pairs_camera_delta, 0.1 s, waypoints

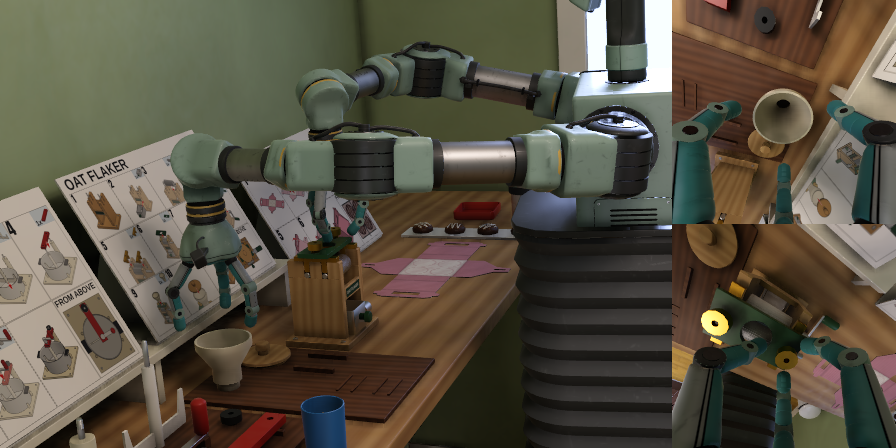R -4 10 1928, 8 96 25, 36 -27 89, 45, tips 0 -31 146, 26 15 147, -27 15 146. L -182 138 1690, 9 96 25, -90 19 -40, 106, tips 0 62 147, 53 -31 147, -52 -30 147. Base. Camera 670, -9 -97 -25

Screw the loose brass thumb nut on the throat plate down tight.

R: position x=+0 y=-1 z=+1 rotation rx=-3.1 ry=-34.7 rz=-9.0 grip=-8 thumb thumb_x=+0 thumb_y=+5 thumb_z=+0 index index_x=-4 index_y=-2 index_z=+0 middle middle_x=+4 middle_y=-2 middle_z=+0 | L: position x=+0 y=+0 z=+0 rotation rx=+0.1 ry=+0.9 rz=+0.2 grip=+1 thumb thumb_x=+0 thumb_y=+0 thumb_z=+0 index index_x=+0 index_y=+0 index_z=+0 middle middle_x=+0 middle_y=+0 middle_z=+0 | base forward=+0 left=+0 turn_left=+0.0
